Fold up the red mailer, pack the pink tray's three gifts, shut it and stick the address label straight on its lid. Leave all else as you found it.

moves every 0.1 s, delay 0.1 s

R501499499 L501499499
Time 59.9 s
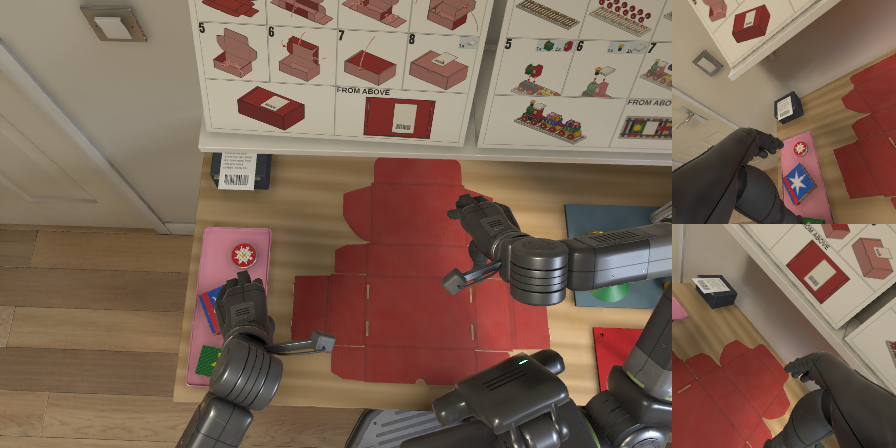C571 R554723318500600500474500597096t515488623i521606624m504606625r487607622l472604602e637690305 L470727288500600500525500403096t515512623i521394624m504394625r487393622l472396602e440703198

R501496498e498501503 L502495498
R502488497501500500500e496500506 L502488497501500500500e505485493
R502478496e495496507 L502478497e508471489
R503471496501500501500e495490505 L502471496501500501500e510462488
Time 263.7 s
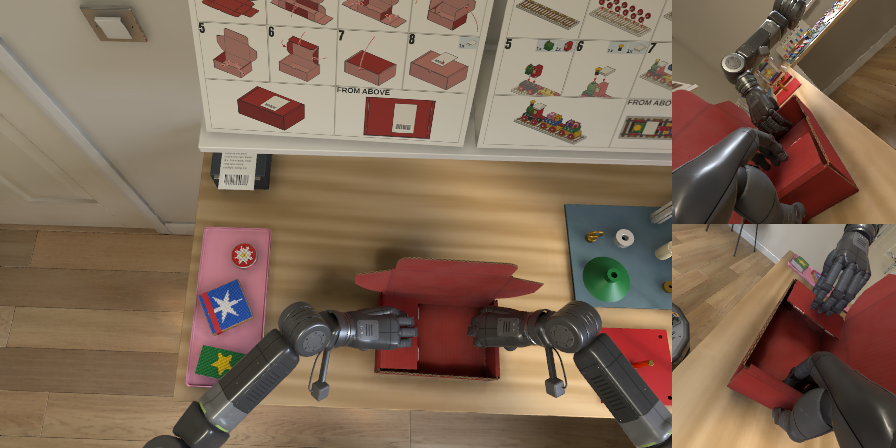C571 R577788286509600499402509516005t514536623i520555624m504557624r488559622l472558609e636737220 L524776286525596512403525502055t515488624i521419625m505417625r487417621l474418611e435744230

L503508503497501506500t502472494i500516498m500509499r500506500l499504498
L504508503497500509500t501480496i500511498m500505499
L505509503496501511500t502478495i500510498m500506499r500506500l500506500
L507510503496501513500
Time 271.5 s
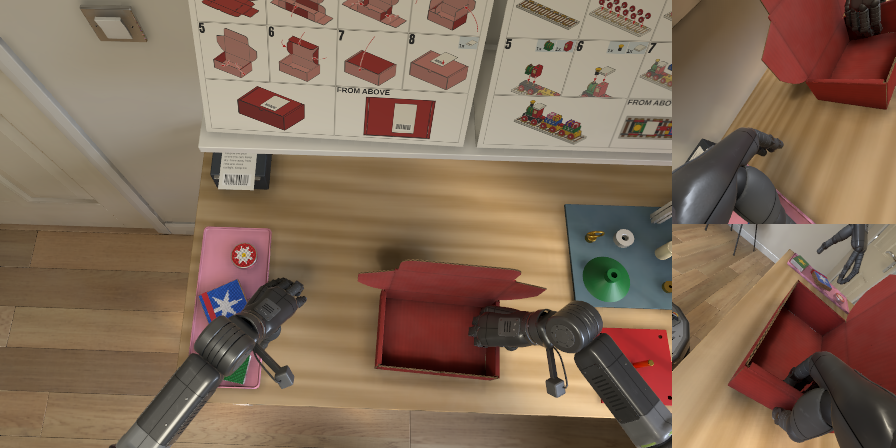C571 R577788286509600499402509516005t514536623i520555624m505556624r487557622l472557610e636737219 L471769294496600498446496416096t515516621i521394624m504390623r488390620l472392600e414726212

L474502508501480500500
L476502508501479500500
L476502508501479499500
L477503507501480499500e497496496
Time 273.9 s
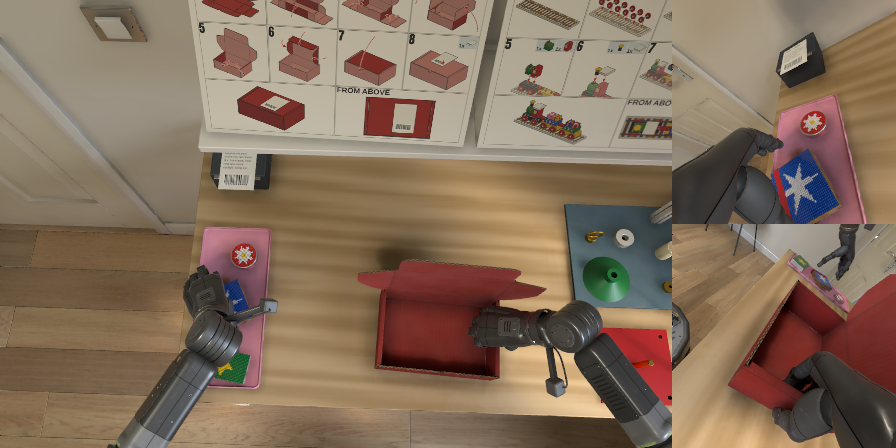C571 R577788286509600499402509516005t514536623i520555624m505556624r487557622l473557609e636737220 L442779305500600500543500410096t515516621i521394624m504390623r488390620l472392600e414729213

L501526500
Rm499497498r500497499l499500500 L501531499
L500523499
L500512499
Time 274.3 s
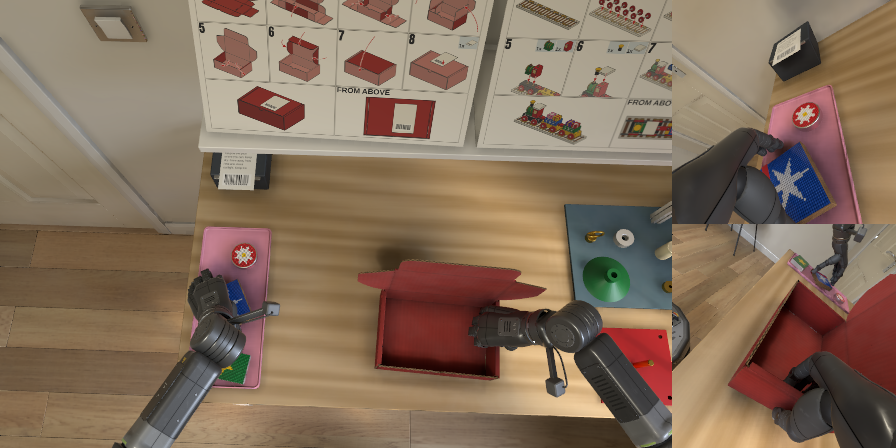C571 R577788286509600499402509516005t514536623i520555624m504556624r487557622l472557609e636737220 L442788305500600500543500410096t515516621i521394624m504390623r488390620l472392600e415732213

hold
hold
Lt500497502i500504502m500502502r500503502l500504503
Lt500491503i500509501m500508502r500509502l500508505
Lt500487503i500512501m500512502r500513502l500510506
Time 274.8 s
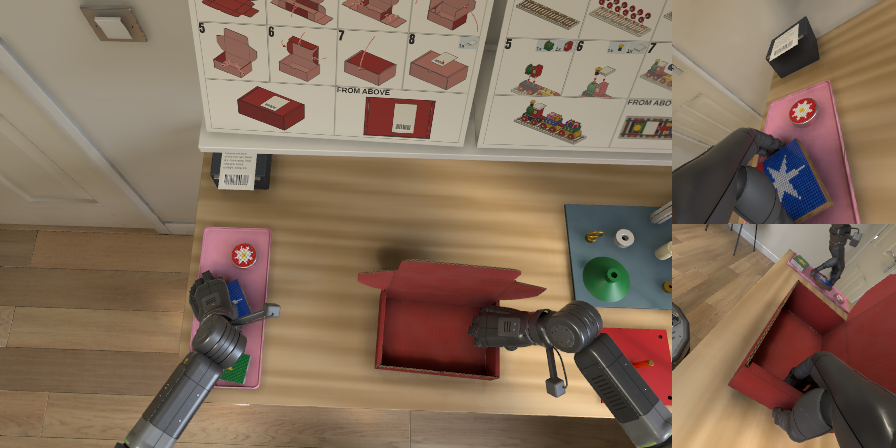C571 R577788286509600499402509516005t514536623i520555624m504556624r487557622l472557609e636737220 L442790305500600500543500410096t515516621i521395624m504390624r488390620l472392600e415733213

Lt500489502i500510500m500512501r500511500l500508504
L501500499t500494501i500505500m500511501r500510500l500508504
Lt500505499i500502501m500500501r500505500l500504502
Lt500499500i500505501r500501500
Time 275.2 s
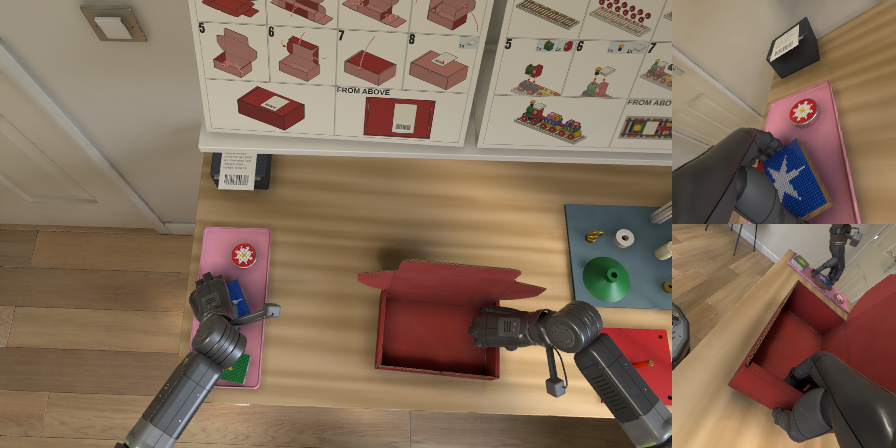C571 R577788286509600499402509516005t514536623i520555624m504556624r487557622l472557609e636737220 L442790305500600501543501410089t515507624i521405625m504401625r488404621l472404606e415733213

Lt500491502i500507501m500499500r500501500
Lt500487503m501500500r500502500
Lt500485504i500511500m501507500l500501500
Lt500484504l500505502
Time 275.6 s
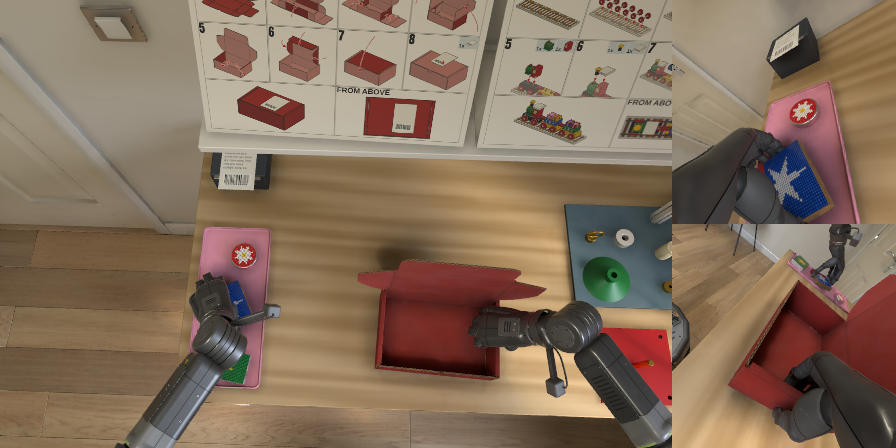C571 R577788286509600499402509516005t514536623i520555624m504556624r487557622l472557609e636737220 L442790305500600501543501410089t515508624i521406626m504400625r488405621l472406607e415733213

Lm500506500
Lt501484503m500500499
hold
hold
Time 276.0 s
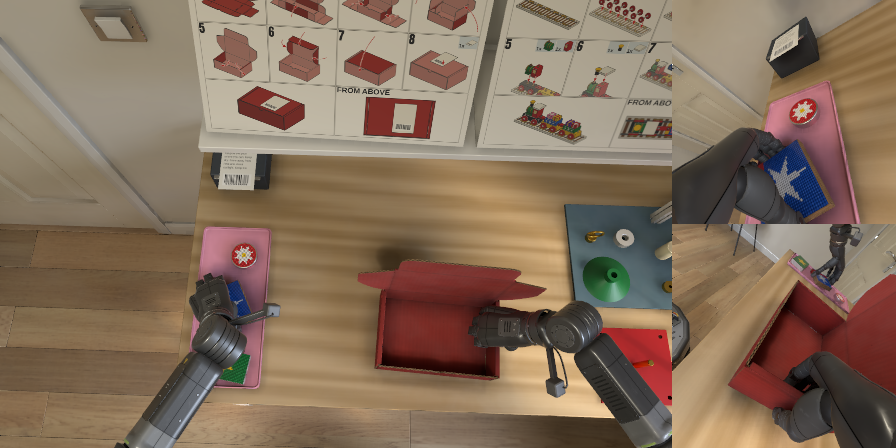C571 R577788286509600499402509516005t514536623i520555624m504556624r487557622l472557609e636737220 L443790305500600500543500410088t515508624i521406625m504404625r488405621l472410609e416733213

hold
Lm500504501
hold
L500498500
L500489500
L500477500e498490500
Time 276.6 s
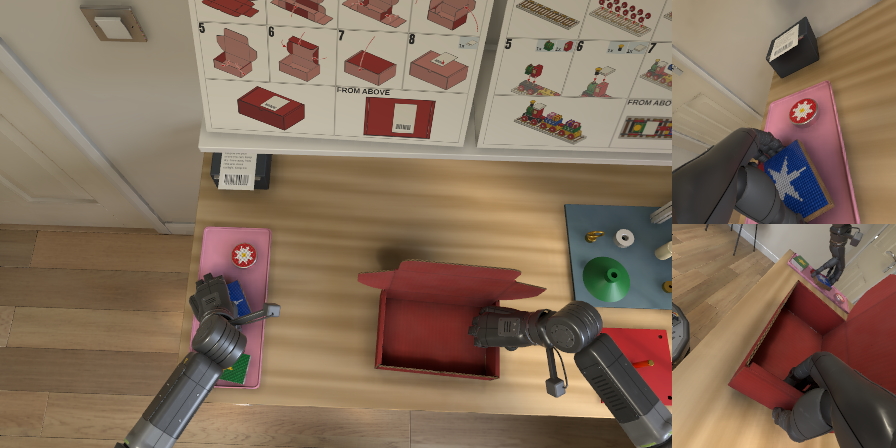C571 R577788286509600499402509516005t514536623i520555624m504556624r487557622l472557609e636737220 L442789305500600500543500410087t515508624i521406625m504405625r488405621l472411609e415732213

L501466500
L501466499
L501478499
hold
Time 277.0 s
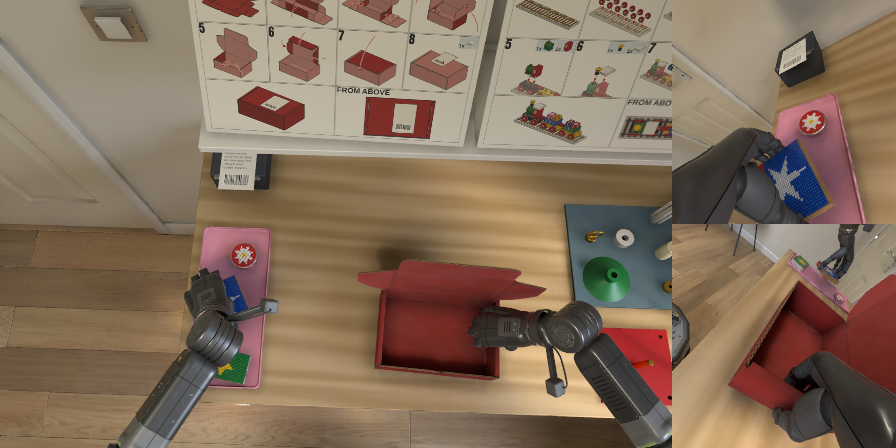C571 R577788286509600499402509516005t514536623i520555624m504556624r487557622l472557609e636737219 L442779305500600500543500410087t516508624i521406625m504405625r488405621l472411609e415729213

L501497499
hold
hold
L512496495500508500500
L524493490500516500500
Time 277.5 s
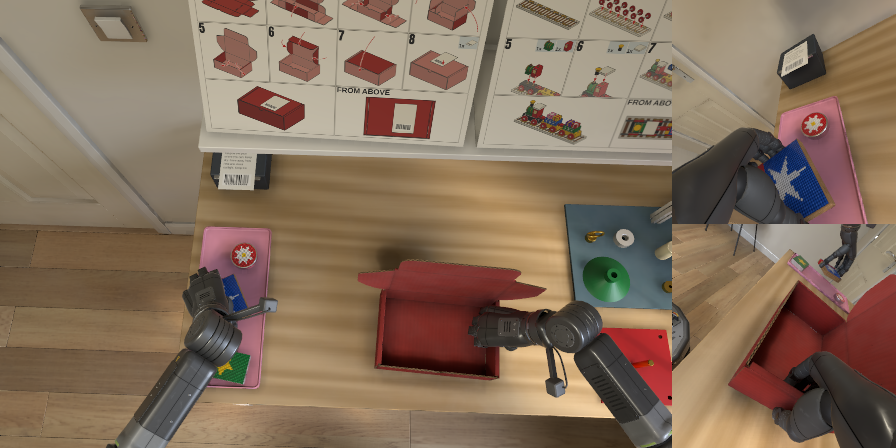C571 R577788286509600499402509516005t514536623i520555624m504556624r487557622l472557609e636737219 L443777305500600500540500408087t516508624i521406625m504405625r488405621l472411609e414728212

L532490486500521500500
L532490486500521500500
Rt501519493i500493497m501497499l501499500 L532491487500521500500
L533491487500521500500
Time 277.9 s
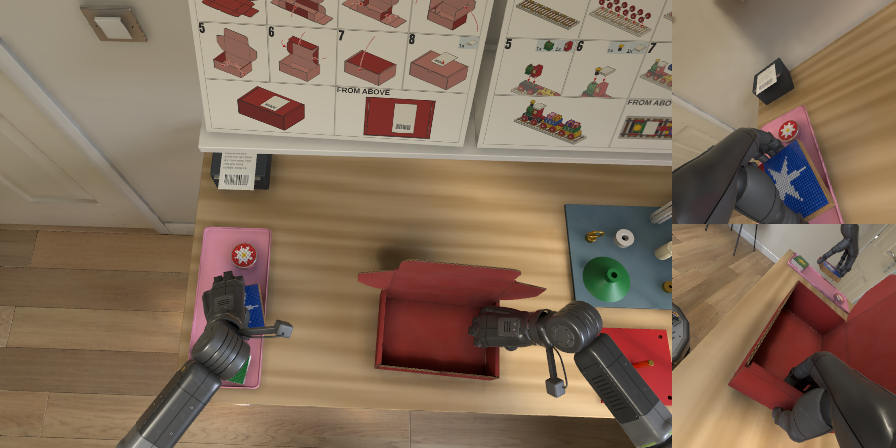C571 R577788286509600499402509516005t514536623i520555624m504556624r487557622l472557609e636737219 L455774300500600500513500401087t516508624i521406625m504405625r488405621l472411609e413727210

L534491487500521500500
L533491488500521500500t499485503
L534492489500520500500
L535492490500520500500e504497508
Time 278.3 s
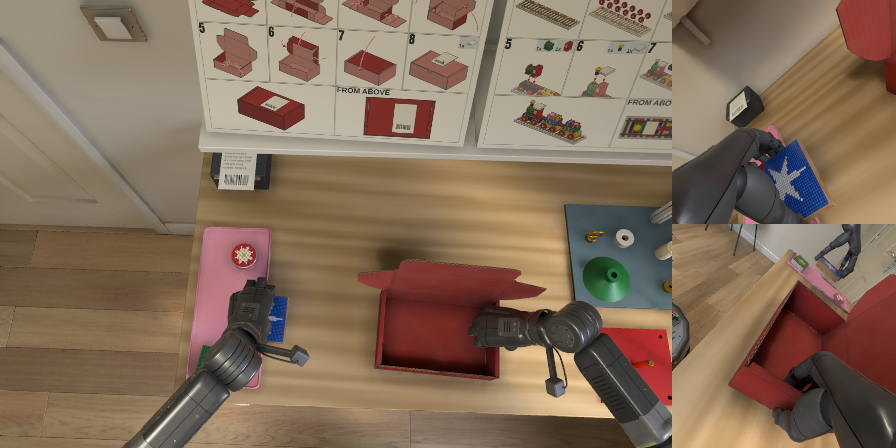C571 R577788286509600499402509516005t514536623i521555624m505556624r487557622l472557609e636737219 L466772296500600500489500401087t515508624i521406625m504405625r488405621l472411609e413727211

L536492490500521500500e505499509
L535492491500521499500e506500510
L536493491499521499500
L537494492500520500500
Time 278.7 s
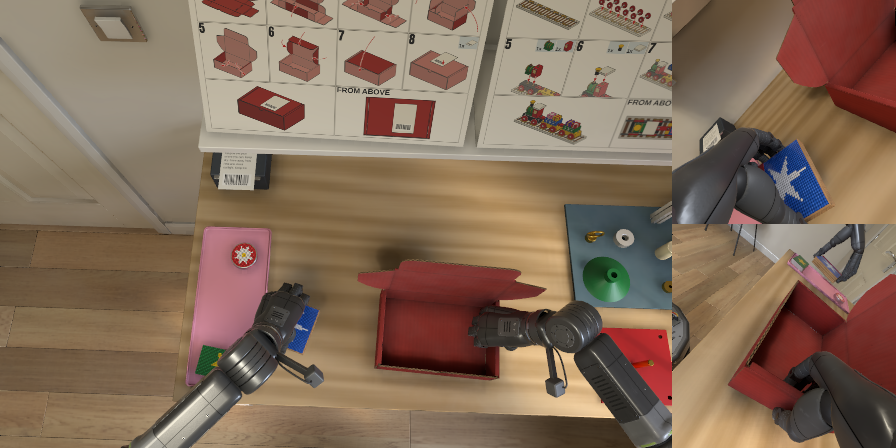C571 R577788286509600499402509516005t514536623i521555624m505556624r487557622l472557609e636737220 L482769292500600500459500409088t515508624i521406625m504405625r488405621l472411609e415727215

L538495492500520500500
L538496493500521500500
L539496494500521500500
L538497495500521500500
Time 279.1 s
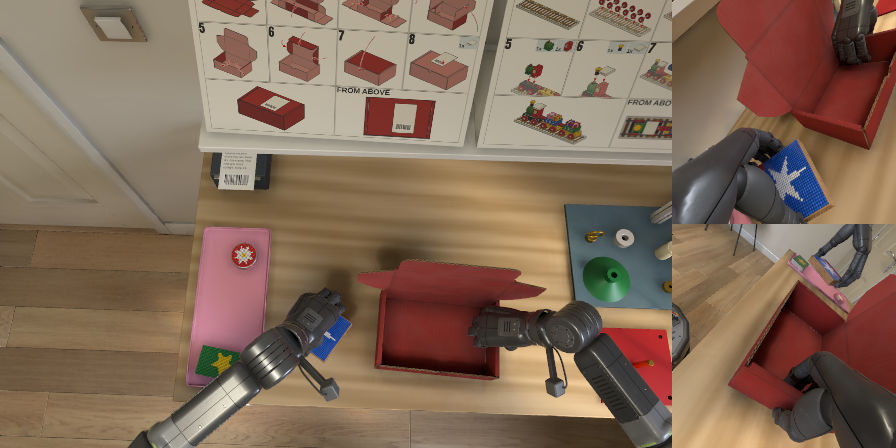C571 R577788286509600499402509516005t514536623i521555624m505556624r487557622l472557609e636737220 L496768289500600500435500424088t515508624i521406625m504405625r488405621l472411609e421729222

L536498497500520500500
L534499498500520499500
L532499499500520499500
L530498499500521499500
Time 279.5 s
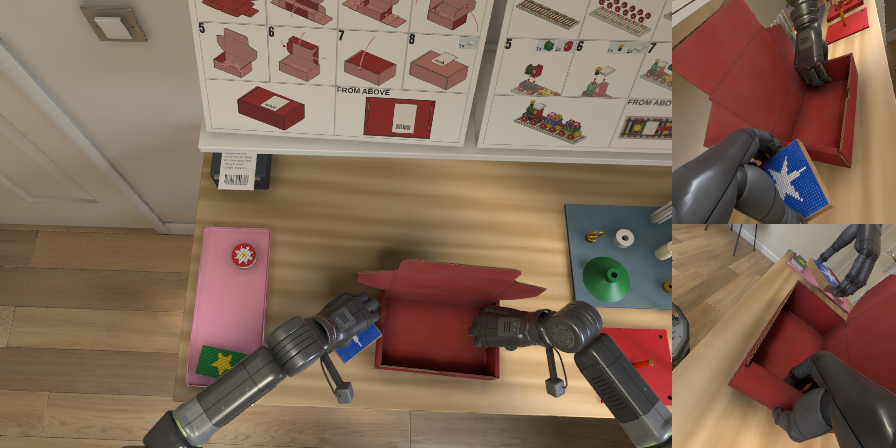C571 R577788286509600499402509516005t514536623i521555624m505556624r487557622l472557609e636737220 L508767288500600500419500442088t515508624i521406625m504405625r488405621l472411609e427731227

Rt502520492r501496498l499500500 L529498500500521500500
L529498500500521500500e524500519
L529499500500521500500
L529499501501520500500
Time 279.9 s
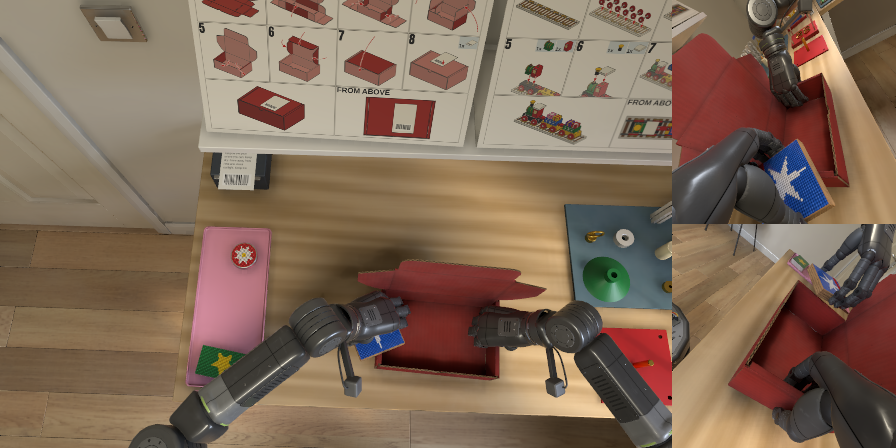C571 R577788286509600499402509516005t514536623i521555624m505556624r487557622l472557609e636737220 L520767289500600500406500467088t515508624i521406625m504405625r488405621l472411609e435733235

L531500501501520500500
L534499501500520500500
Rt502519493r500497499l501499500 L540498500500519500500
L545501499500517500500
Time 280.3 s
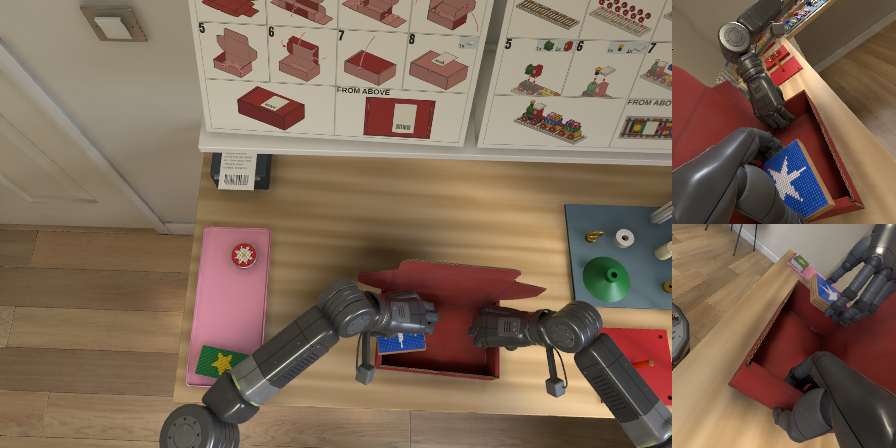C571 R577788286509600499402509516005t514536623i521555624m505556624r487557622l472557610e636737219 L534767289500600500400500496088t515508624i521406625m504405625r488405621l472411609e451733244

L538518498501511500500t501485503i499512501
L525536498
L510549498e509521496
L503550499e504520494
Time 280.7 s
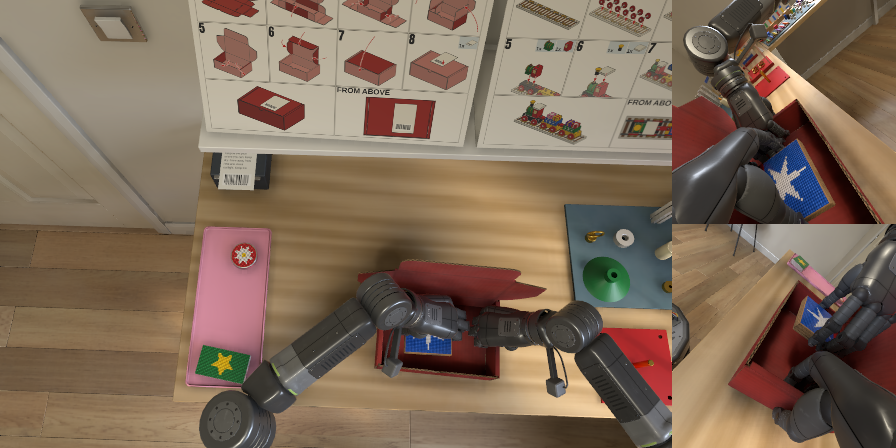C571 R577788286509600499402509516005t514536623i521555624m505556624r487557622l472557610e636737220 L545776289500600500400500506087t516508624i521406625m504405625r487405621l472411609e461737246

L500539499
L499525499500500500500t499489502i500509500m500502499
L499510499t500496501i500503500m500501500r500501500
L499503499t500501500i500499500m500499500r500499500
